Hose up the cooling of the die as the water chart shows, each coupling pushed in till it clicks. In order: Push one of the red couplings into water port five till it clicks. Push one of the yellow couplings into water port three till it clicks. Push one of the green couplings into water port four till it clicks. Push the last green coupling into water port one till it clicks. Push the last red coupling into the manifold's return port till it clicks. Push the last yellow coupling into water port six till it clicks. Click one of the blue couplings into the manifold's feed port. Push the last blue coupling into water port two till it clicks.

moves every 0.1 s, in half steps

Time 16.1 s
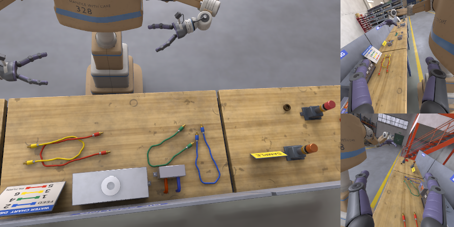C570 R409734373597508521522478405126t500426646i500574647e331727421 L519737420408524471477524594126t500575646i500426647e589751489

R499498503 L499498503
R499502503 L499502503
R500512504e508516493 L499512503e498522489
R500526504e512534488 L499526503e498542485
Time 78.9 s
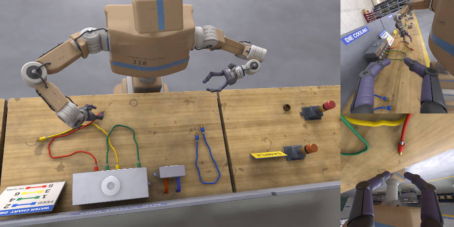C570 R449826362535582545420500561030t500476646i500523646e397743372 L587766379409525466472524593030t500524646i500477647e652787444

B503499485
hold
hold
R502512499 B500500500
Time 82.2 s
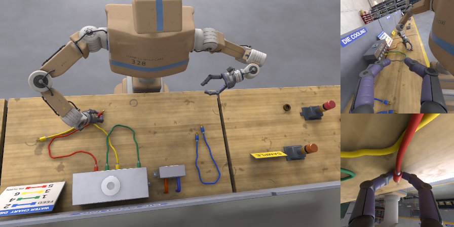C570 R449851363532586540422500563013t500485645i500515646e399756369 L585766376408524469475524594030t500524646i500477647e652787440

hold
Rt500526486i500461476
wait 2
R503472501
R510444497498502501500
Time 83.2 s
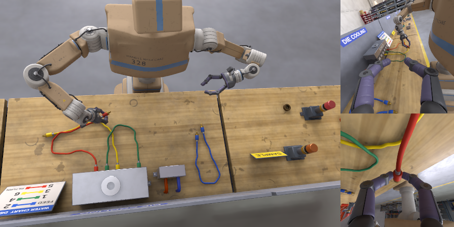C570 R461832356535589529441497581013t500485645i500515646e398748370 L585766376408524469475524594030t500524646i500477647e652787440

R579460460499570510500
R580470459500572507500
R581478457499572503500
R581484457500572500500
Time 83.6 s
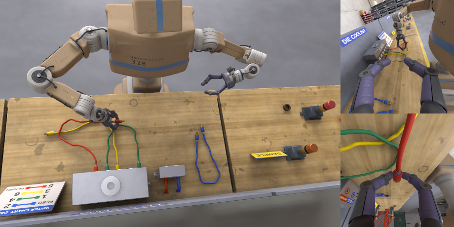C570 R479826346541591508491495599013t500485645i500515646e403747366 L585766376408524469475524594030t500524646i500477647e652786440

R579490458501572495500
R582494458502574492500e552508469
R582496458503572489500
R581498457504572486500
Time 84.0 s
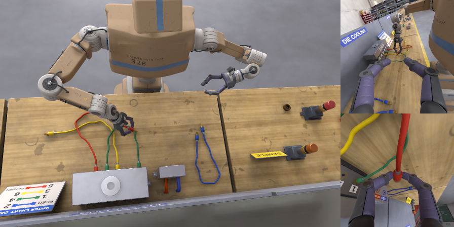C570 R498825336545588486543492590013t500485645i500515646e414749359 L585766376408524469475524594030t500524646i500477647e652786440

R580502455503572482500
R580504455501570478500
R577506454502568476500
R579508453503568473500e577534480
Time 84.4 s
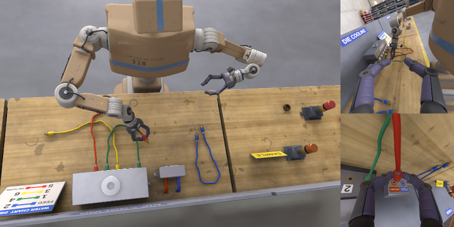C570 R516827325546582465580479556013t500485645i500515646e428755354 L585766376408525469475524594030t500524646i500477647e652786440

R576512452502564468500e574542488
R575518451501560467500e571552495
R574526445502552468500e575554502
R570534442501542474500
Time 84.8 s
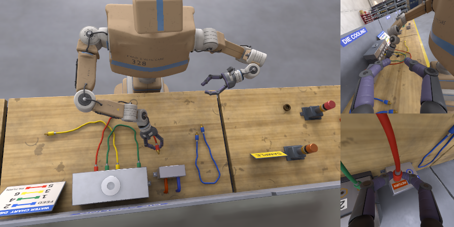C570 R534831312545572447589458519013t500485645i500515646e445765352 L585766376408525469475524594030t500524646i500477647e652786440

R556540446500526484500
R536542455498510492500
R515532470
R501520486
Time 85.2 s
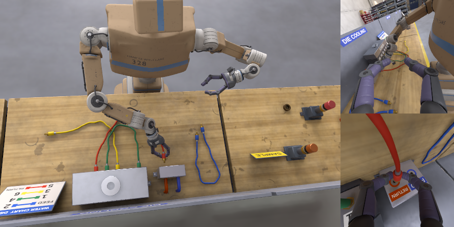C570 R542839303545569443588453512013t500485645i500515646e456772354 L585766376408524469475524594030t500524646i500477647e652786440

R496510493
hold
R497498502
hold
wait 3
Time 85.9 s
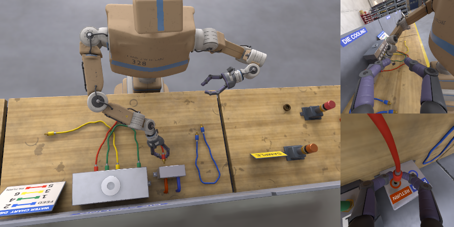C570 R542840303545569443588453512013t500485645i500515646e457773355 L585766376408524469475524594030t500524646i500477647e652786440

R495498503
hold
R497496502
hold
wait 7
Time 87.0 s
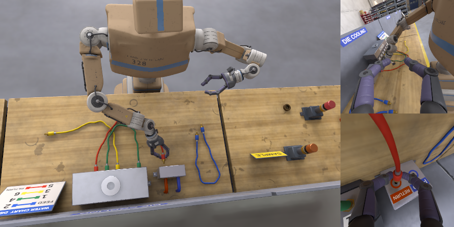C570 R541840303545569443588453512013t500485645i500515646e456773355 L585766376408524469475524594030t500524646i500477647e652786440

R497496495503502501500
R497496488505502501500
R499496487504502500500
R498494489
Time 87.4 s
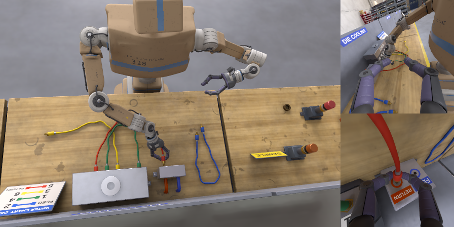C570 R541840300544571445588453510013t500485645i500515646e458773355 L585766376408524469475524594030t500524646i500477647e652786440

R498496492502500499500
R498496492
R499496491
R499496491
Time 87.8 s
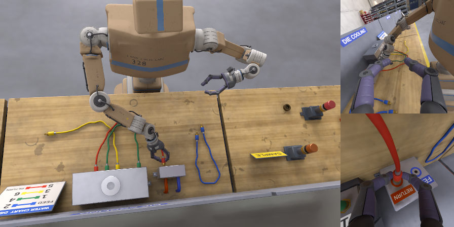C570 R541840298544571445588453509013t500485645i500515646e459772355 L585766376408524469475524594030t500524646i500477647e652786440

R498496489
R497496488
R498496485
R498496480
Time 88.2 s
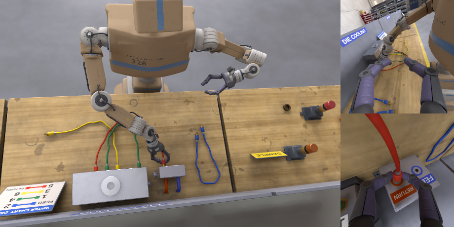C570 R542840296544572446588453510013t500485645i500515646e461772355 L585766376408524469475524594030t500524646i500477647e652786440

R499496479
R498496478
R497494479
hold
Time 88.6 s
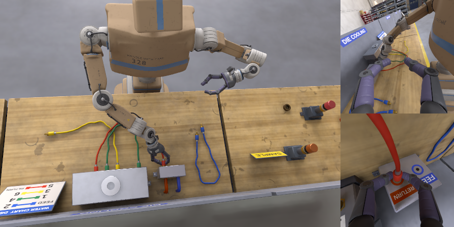C570 R542840294544572446588453510013t500485645i500515646e463772356 L585766376408524469475524594030t500524646i500477647e652786440

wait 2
R498496492
R496496498
R497498502
R497498506
